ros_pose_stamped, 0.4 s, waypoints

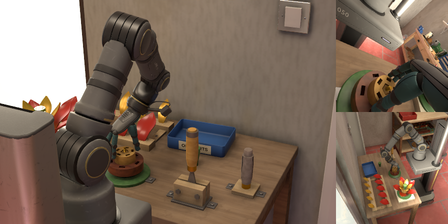R 366 93 877, 1 3 -100, -83 55 1, 60, tips 15 -2 106, 19 72 108, 4 70 107. Base. Camera -697 -588 1592, 80 41 -43, 45 -89 -1
pose: {position: {x: 0.3656, y: 0.0927, z: 0.8767}, orientation: {x: -0.474, y: 0.880, z: 0.011, w: 0.010}}
gripper: {position: 0.0604}
thumb: {thumb_x: 0.0149, thumb_y: -0.0024, thumb_z: 0.1057}
index: {index_x: 0.0195, index_y: 0.0715, index_z: 0.1083}
middle: {middle_x: 0.0036, middle_y: 0.0696, middle_z: 0.1068}
base: {forward: 0.0000, left: 0.0000, turn_left: 0.000}

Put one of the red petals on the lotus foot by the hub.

pose: {position: {x: 0.3657, y: 0.0926, z: 0.9165}, orientation: {x: -0.474, y: 0.880, z: 0.011, w: 0.010}}
gripper: {position: 0.0714}
thumb: {thumb_x: 0.0133, thumb_y: -0.0032, thumb_z: 0.1044}
index: {index_x: 0.0177, index_y: 0.0822, index_z: 0.1056}
middle: {middle_x: 0.0036, middle_y: 0.0827, middle_z: 0.1053}
base: {forward: -0.0001, left: -0.0001, turn_left: 0.000}
